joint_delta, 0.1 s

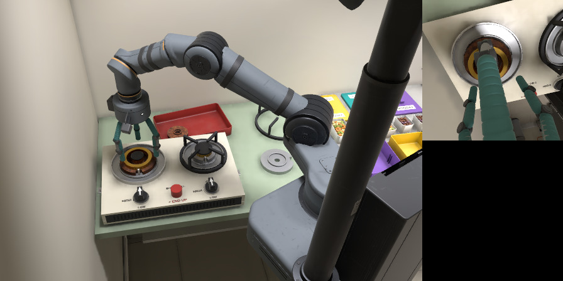R joints 16 -54 57 61 -21 74 9, 591 252 128, -1 0 -100, 13 -99 0, 101. Torso joints 794. Base. Camera -287 565 987, 62 -41 -67, -54 -84 1

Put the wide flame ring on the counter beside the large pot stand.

R489510506489499499501500 B500500500
